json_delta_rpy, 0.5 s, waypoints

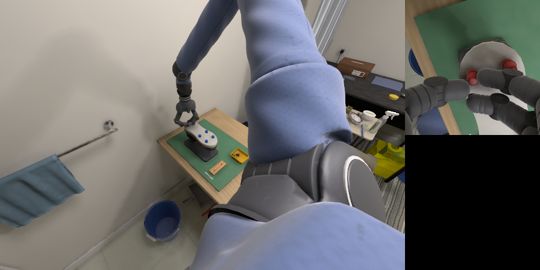R 684 -608 173, 0 0 -100, -45 -89 0, 1, tips 0 -14 159, 15 14 161, -15 4 156. Base. Head -50 44. Camera 110 -71 848, 46 -55 -70, -76 -65 0

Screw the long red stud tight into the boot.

{"arm": {"position": {"x": 6.1, "y": 4.7, "z": -0.7}, "rotation": {"roll": -0.1, "pitch": -0.4, "yaw": -59.9}, "grip": 0.00, "thumb": {"thumb_x": 0.0, "thumb_y": 9.0, "thumb_z": -5.1}, "index": {"index_x": 0.0, "index_y": -10.4, "index_z": -5.3}, "middle": {"middle_x": 0.0, "middle_y": -0.7, "middle_z": 0.4}}, "base": {"forward": 0.1, "left": 0.1, "turn_left": 0.0}}
